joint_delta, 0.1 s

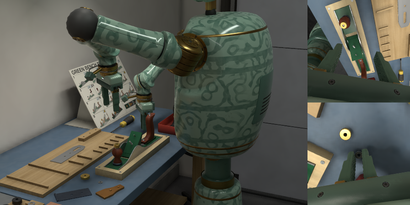R joints 83 37 -117 103 90 -70 49, 436 -179 911, 1 1 -100, 70 -72 0, 14. L joints 125 44 -127 130 118 -70 156, 383 171 1120, 0 -10 -100, 86 -50 5, 64. Torso joints 457. Base. Camera -453 1501 1616, 43 -85 -30, -89 -45 0

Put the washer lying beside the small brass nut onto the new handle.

R575516495571558461533490 L500501499500500500499500 B500500500
